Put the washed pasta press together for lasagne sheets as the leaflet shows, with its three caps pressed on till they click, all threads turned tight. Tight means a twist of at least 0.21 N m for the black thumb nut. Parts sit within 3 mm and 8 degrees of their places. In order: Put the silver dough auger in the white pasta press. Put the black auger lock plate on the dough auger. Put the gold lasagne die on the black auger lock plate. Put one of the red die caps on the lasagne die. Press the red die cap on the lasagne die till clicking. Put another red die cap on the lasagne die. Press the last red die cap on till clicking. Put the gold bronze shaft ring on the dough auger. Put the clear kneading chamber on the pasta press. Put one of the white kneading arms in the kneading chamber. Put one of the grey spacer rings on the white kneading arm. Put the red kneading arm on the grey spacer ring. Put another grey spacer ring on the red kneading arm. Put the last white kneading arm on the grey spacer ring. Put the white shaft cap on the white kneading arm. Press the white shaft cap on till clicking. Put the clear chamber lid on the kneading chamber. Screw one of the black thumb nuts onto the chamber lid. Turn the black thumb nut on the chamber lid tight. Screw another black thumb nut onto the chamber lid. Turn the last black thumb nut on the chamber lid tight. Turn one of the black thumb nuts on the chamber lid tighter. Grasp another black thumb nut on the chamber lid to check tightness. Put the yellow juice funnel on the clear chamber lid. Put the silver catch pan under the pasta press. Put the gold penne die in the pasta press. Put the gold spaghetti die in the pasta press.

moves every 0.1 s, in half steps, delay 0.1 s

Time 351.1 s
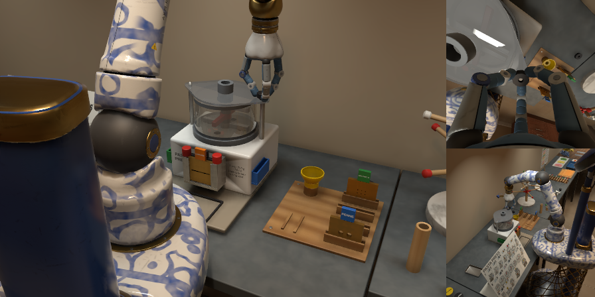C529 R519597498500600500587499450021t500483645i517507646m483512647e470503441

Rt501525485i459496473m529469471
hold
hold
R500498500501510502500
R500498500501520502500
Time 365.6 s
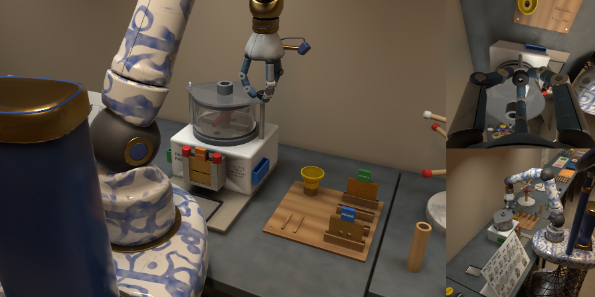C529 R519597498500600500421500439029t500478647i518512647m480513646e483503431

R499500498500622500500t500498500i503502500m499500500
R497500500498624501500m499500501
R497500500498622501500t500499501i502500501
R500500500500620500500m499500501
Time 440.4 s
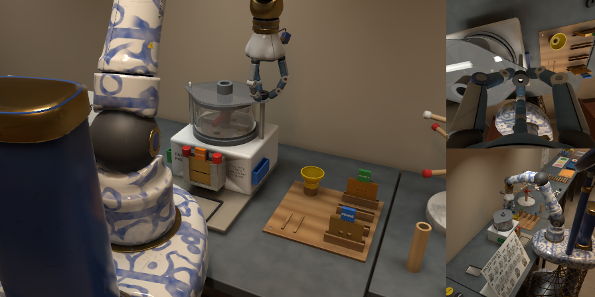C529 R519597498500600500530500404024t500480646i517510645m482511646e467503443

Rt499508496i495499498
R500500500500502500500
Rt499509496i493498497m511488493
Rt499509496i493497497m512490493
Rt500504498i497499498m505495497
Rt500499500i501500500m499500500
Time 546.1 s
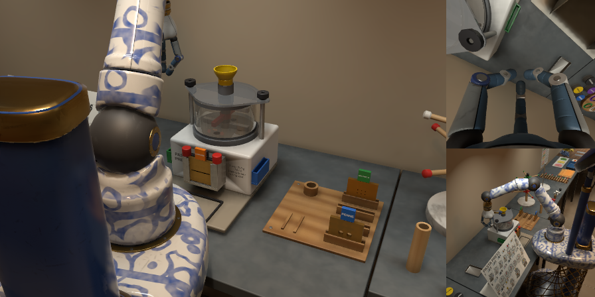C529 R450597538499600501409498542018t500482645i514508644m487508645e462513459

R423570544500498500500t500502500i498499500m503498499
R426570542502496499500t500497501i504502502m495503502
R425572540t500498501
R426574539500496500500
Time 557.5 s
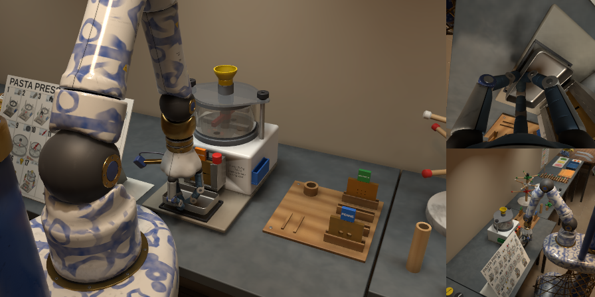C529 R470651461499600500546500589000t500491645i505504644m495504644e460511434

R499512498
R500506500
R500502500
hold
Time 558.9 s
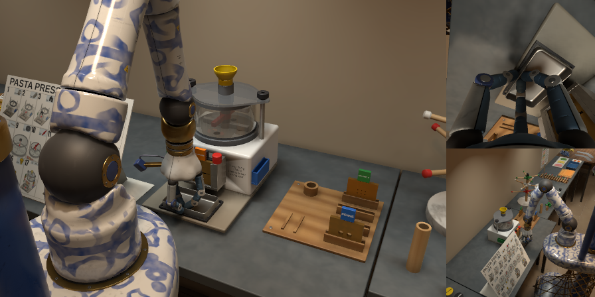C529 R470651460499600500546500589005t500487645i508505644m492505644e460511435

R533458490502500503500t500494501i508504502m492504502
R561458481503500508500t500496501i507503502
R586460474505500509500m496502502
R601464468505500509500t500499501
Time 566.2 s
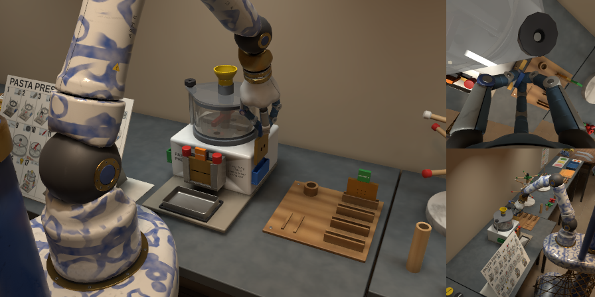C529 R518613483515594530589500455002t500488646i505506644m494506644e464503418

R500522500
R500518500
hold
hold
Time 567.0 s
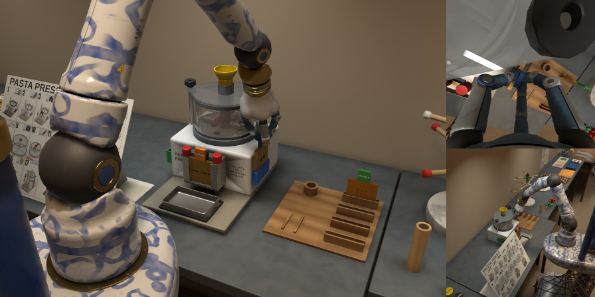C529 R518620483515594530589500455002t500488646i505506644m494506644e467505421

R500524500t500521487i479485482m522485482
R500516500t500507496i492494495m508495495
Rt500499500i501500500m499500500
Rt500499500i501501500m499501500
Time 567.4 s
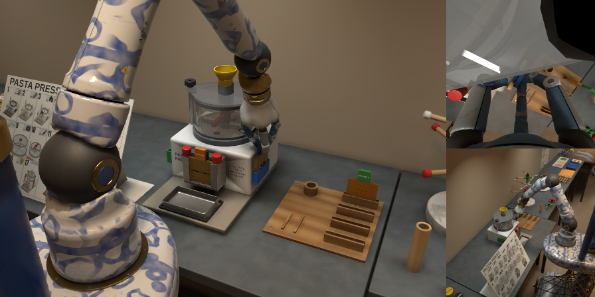C529 R518624483515594530589500455005t500486646i505506644m493506644e469507423

Rt500499500i501501500m499501500
Rt500499500i501501500m499501500
R500498500t500497500i503501500m498501500
R498490497t500496499
R498480494
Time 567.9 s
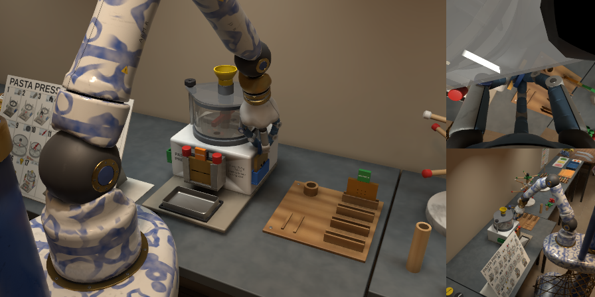C529 R518623483515594530589500455012t500483646i509509644m491508645e469507422

R497468490498498501500t500499500i502501500m498501500
R504460489496494498500t500499501i504501501m496501501
R524464489491480495500i506501501m494501501
R550476489484462489500i506501502m495501502
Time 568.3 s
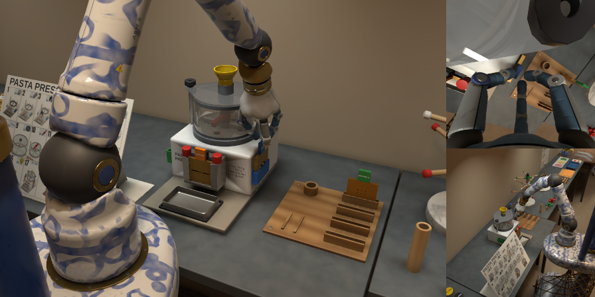C529 R520616481515595528592497461018t500481646i512509645m487509645e466504419

R577490489479446486500t500499500m496501501
R593500487473434485500e557532515
R602506485471428485500i502500500e567540519
R605510485469426486500i501500500e570548519
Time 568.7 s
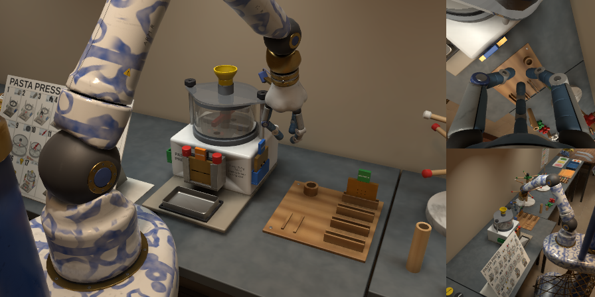C529 R538615478514598517599485506023t500480646i516510646m484510646e477511422

R606514484470424488500e571556521
R603518484471424492500
R603520484471424495500m499500500
R599522484472428496500
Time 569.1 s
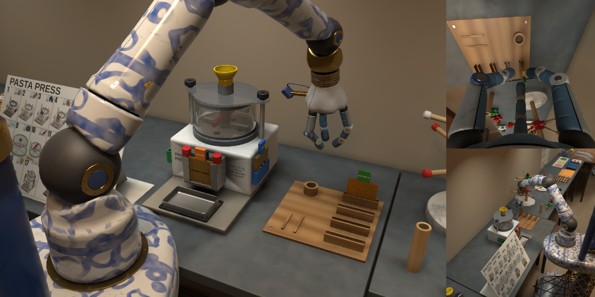C529 R560619474514599503579487561023t500480646i517510646m483510646e492524426

R586524484476436498500
R567524489480448500500
R542520493487466500500
R523518497492480499500
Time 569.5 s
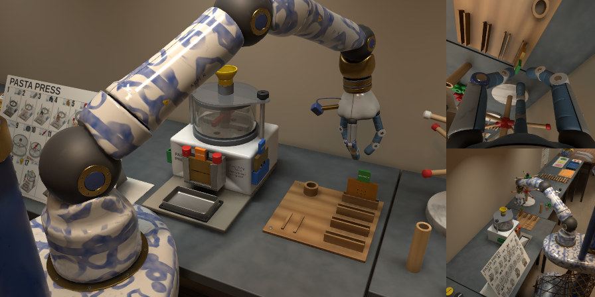C529 R574624471514599493550499587024t500480646i517510646m483510646e503539429

R509510498
hold
hold
hold
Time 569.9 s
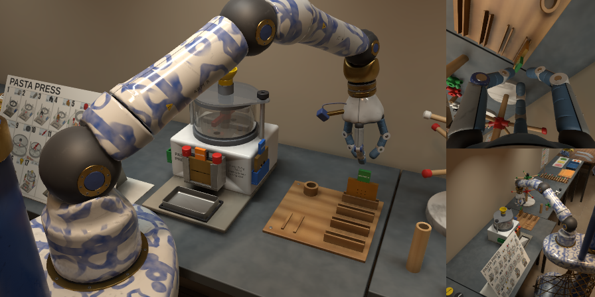C529 R576625471515598492547500588024t500480646i517510646m483510646e503540429

R500510500
R500522497
R504538495
R506546495502498499500t500502500i498499500m502499500
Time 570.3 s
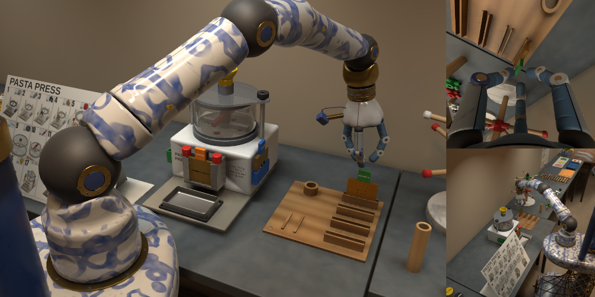C529 R576630470515598492547500588024t500480646i517510646m483510646e504542430

R508542497t500508500i494496500m506496500
R505530496t500503499i497498499m503498499
R502514499t500511495i486491492m514492492
Rt500499500i497498500m503498500
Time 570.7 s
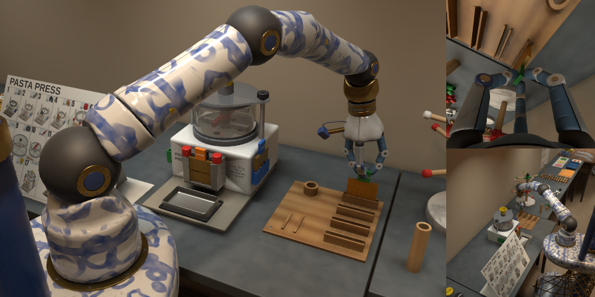C529 R577637470516598492546500589011t500486645i511507645m489507644e506545430

R500500500t500497501m496502502
Rt500506497i496496497m503496498
Rt500519490i482488486m519488486
Rt500526483i472483474m530483474
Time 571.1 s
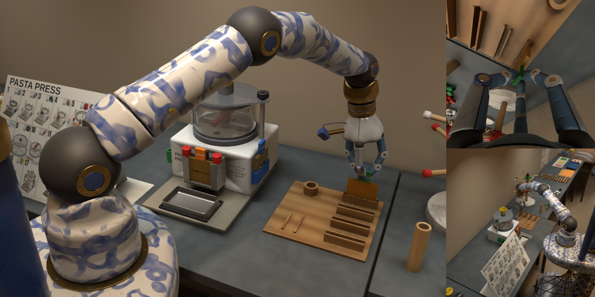C529 R577637470516598492546499589007t500486645i508506644m491506644e506545430

Rt500525484i476484478m524484479
Rt500525484i475484477m524484478
R500492500
R500488500
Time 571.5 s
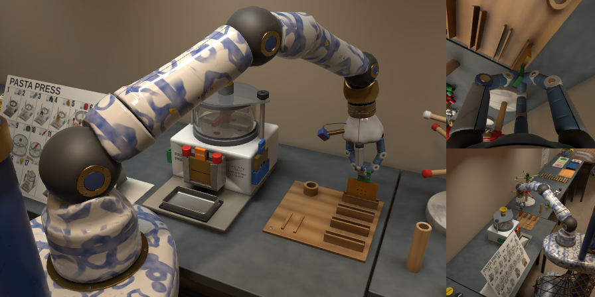C529 R577637470516598492546499589002t500488644i505506642m495506642e506545430

R500484500
R500484500
hold
hold
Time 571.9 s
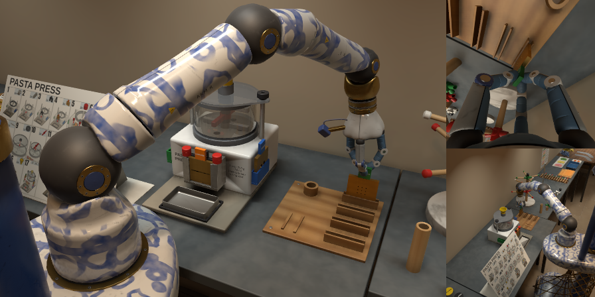C529 R577634470516598493546499589002t500488644i505506642m495506642e505544430

R498494501
hold
R499494498
R499486498
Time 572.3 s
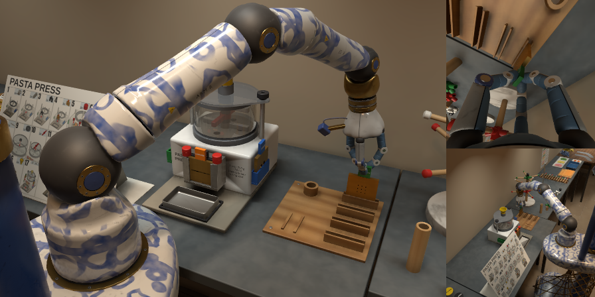C529 R577634470516598492546499589002t500488644i505506642m495506642e505544430

R497472500
R482452496
R464440492
R438436485500496500500
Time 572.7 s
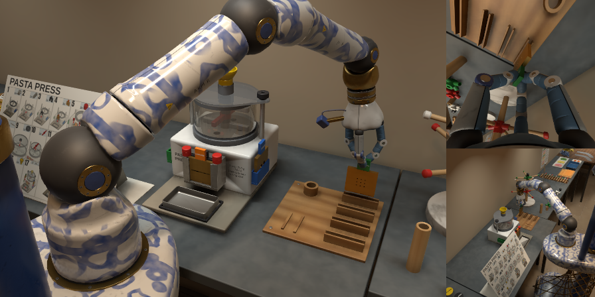C529 R573625469516598493546499589002t500488644i505506642m495506642e502536428

R414442480498488501500
R397450478498476504500
R393456479499466506500
R393460482499462506500
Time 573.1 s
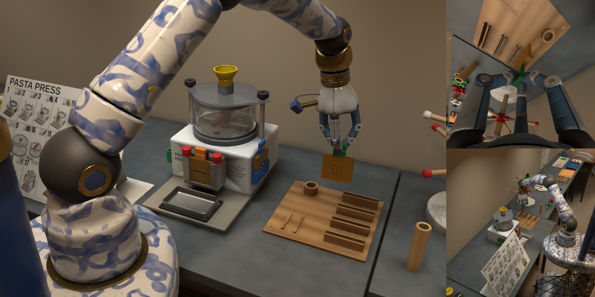C529 R557616465516599494535500594002t500488644i505506642m495506642e492521423

R391464486499460506500
R389466490498460504500
R390468491498462504500
R388470495499460506500
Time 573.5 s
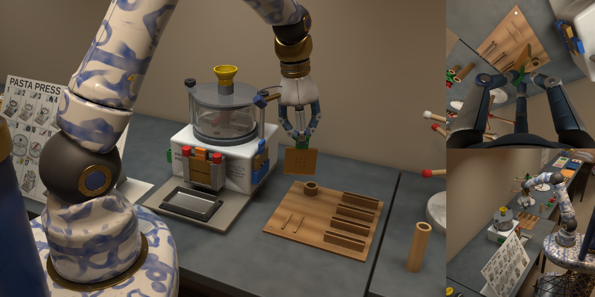C529 R531608463515599499504500600002t500488644i505506642m495506642e474505412

R387472501499460506500
R388472508500460503500
R388472515500460503500
R390474521500460503500
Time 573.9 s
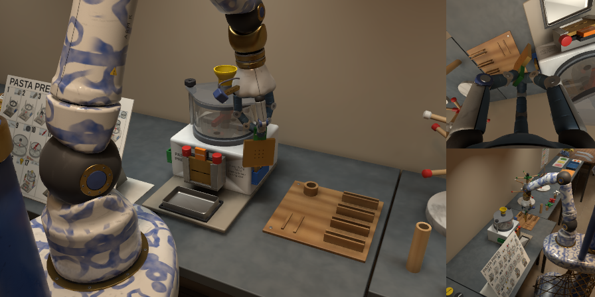C529 R507603464513599503476500597002t500488644i505506642m495506642e460498404

R392478530500460503500
R396480542501460502500
R401480551501460502500
R408482563501460502500
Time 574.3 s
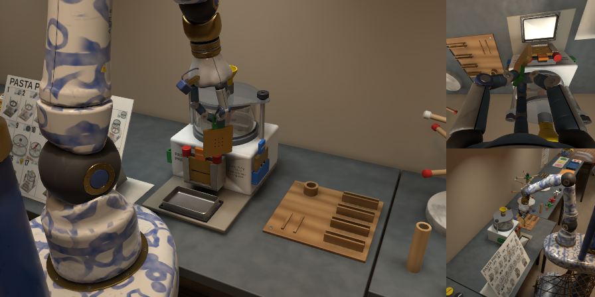C529 R488599471512599507452500588002t500488644i505506642m495506642e453496402

R413484574500460500500
R425490586502462499500
R438494593503462500500
R448500600504460499500e536526566
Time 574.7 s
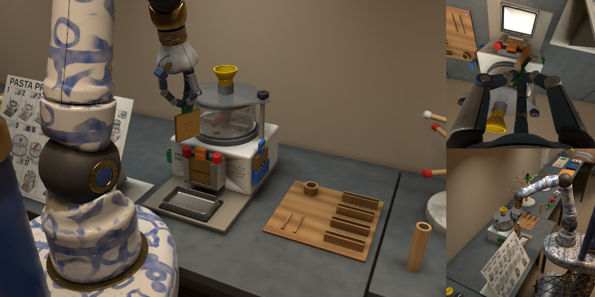C529 R471596487510599510430500571002t500488644i505506642m495506642e453497407

R458506603503462498500
R472512595503466498500
R481518580504472499500
R490522553504484499500
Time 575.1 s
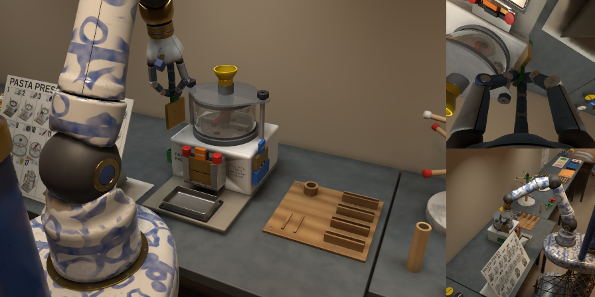C529 R462599509508599514412500548002t500488644i505506642m495506642e461506425

R498520530
R501510512
R501504502
hold
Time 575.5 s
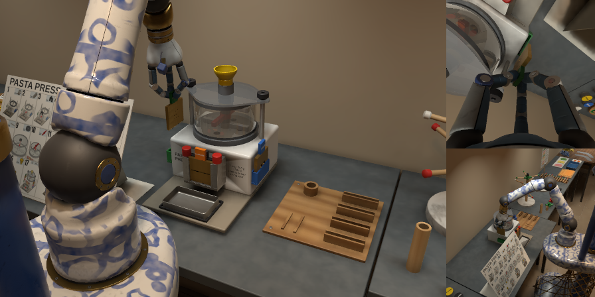C529 R462602513508599515411500546002t500488644i505506642m495506642e462508429

hold
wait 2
R502496499
hold
hold
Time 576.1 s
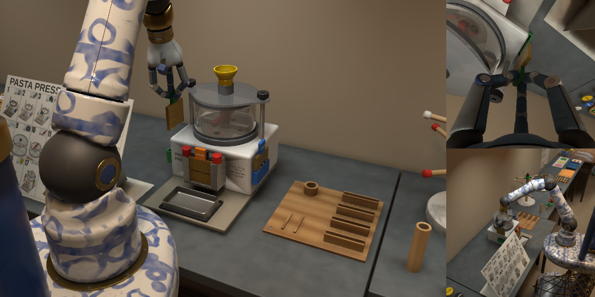C529 R462602513508598515411500546002t500488644i505506642m495506642e461508429

hold
R498508497
R496522495499498498500
R498540497
R499552498
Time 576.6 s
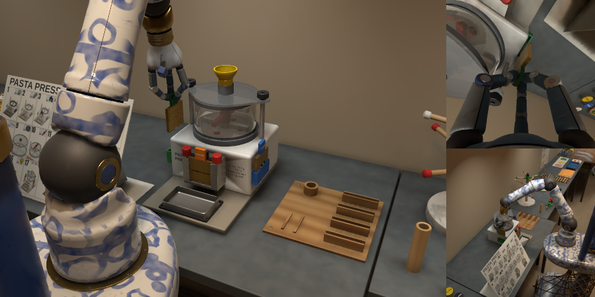C529 R462604513508598515411500546002t500488644i505506642m495506642e462508429

R499552498
R500542500
R500532500
R499522498
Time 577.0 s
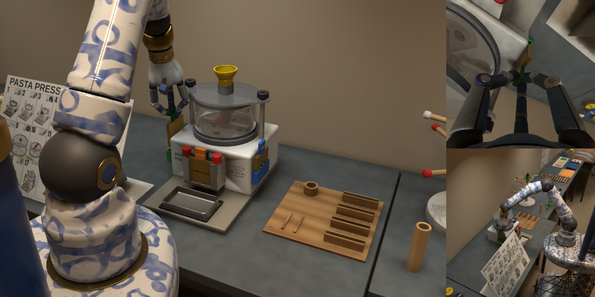C529 R462615513509599515411501546002t500488644i505506642m495506642e463511433

hold
hold
R500498500
hold
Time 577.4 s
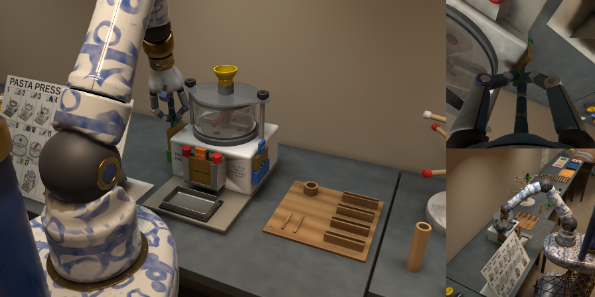C529 R461618512509599515411501546002t500488644i505506642m495506642e463512435

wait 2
R502508499
R502520499
R500526500
R499524498t500519489i481487484m519487485
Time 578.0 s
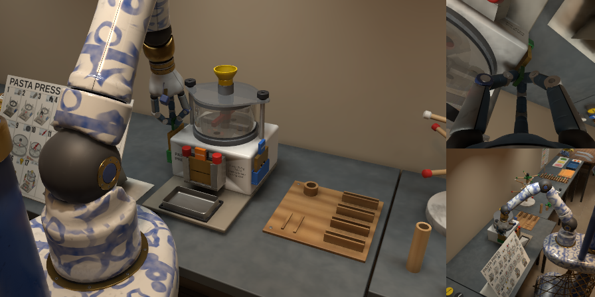C529 R462621512509599515411501546002t500488644i505506642m495506642e463513436

R499514498t500507497i493495496m507495496
Rt500499500i501500500m499500500
Rt500499500i501501500m499501500
Rt500499499i501501499m499501499
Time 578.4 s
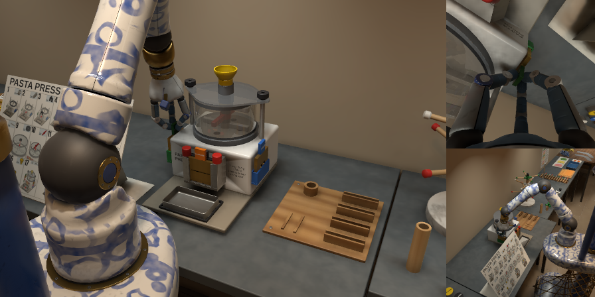C529 R461624512509598515411501546006t500485645i506507643m493506643e463514437

hold
R500498500
R499488498
R496472495t500498500i502501500m498501500
R493450488t500488501i512505502m489505502
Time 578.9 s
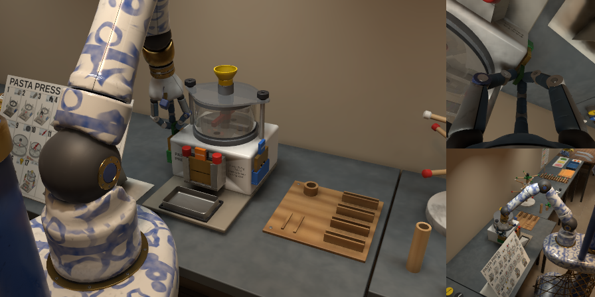C529 R461621512509598515411501546009t500484644i508508642m492508642e463513436

R485428481498500501500t500482502i519508504m482508504
R475412471491500505500t500481501i521510503m479510503
R466402468486500508500t500489501i515507502m485507502
R462396476483500511500m491504501
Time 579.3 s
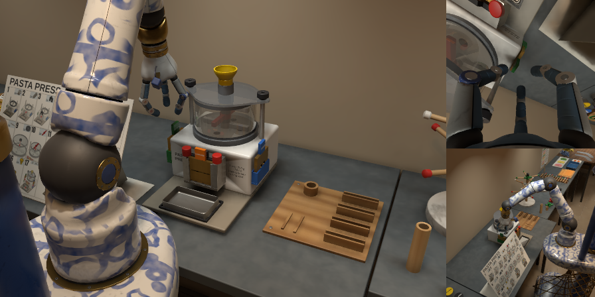C529 R456604507506599510411501546053t500464646i529517646m471517646e460507427

R464394490481500512500i504502500
R470394510485500509500t500499500i502501500
R479398531491500505500m499501500
R488410547
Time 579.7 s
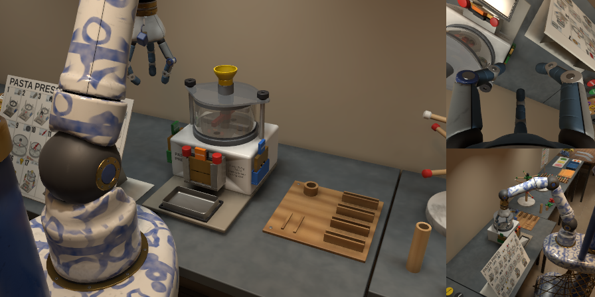C529 R450585507500600501411500546059t500462647i532519646m468518647e458505426

R497428552
R503452546498500501500
R504474532
R503488518
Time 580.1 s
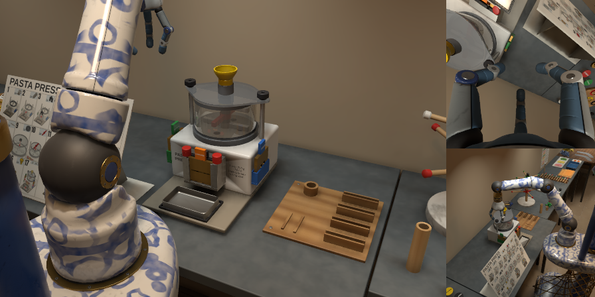C529 R450571517500600500411500546060t500462647i532519646m467519647e457511435

hold
hold
hold
hold
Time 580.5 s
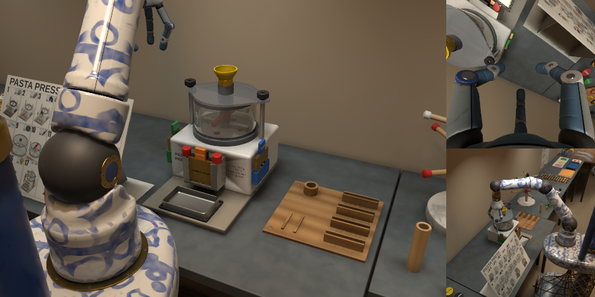C529 R450570517500600500411500546060t500462647i532519646m467519647e457512436

hold
hold
hold
hold
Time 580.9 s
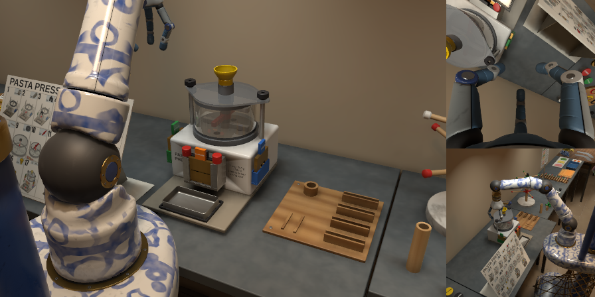C529 R450570517500600500411500546060t500462647i532519646m467519647e457512436

hold
hold
hold
hold
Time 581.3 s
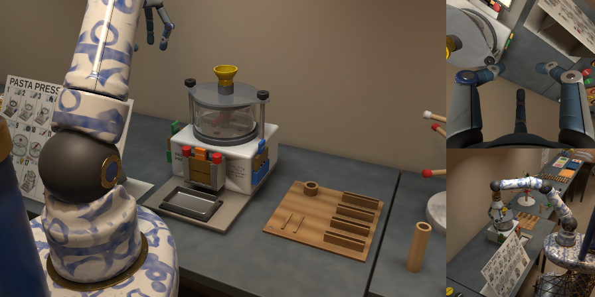C529 R450570517500600500411500546060t500462647i532519646m467519647e457512436

done
